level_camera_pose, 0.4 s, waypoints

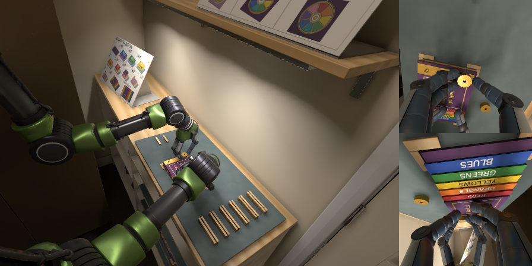R 35 591 553, -36 74 57, -85 0 -53, 15, tips 0 -16 145, 12 16 147, -12 16 147. L 6 595 627, -1 100 -1, 77 2 64, 22, tips 0 20 145, 12 -19 146, -12 -18 146. Camera 1527, 7 61 79, 99 -11 0
R509648388464574557415500447015t500500500i500500500m500500500 L501649407499600499577502564022t500500500i500500500m500500500

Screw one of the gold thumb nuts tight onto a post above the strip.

R509648388464574556415500447017i500503502 L502649407501600498493502600023t500499500i500499500m500498500
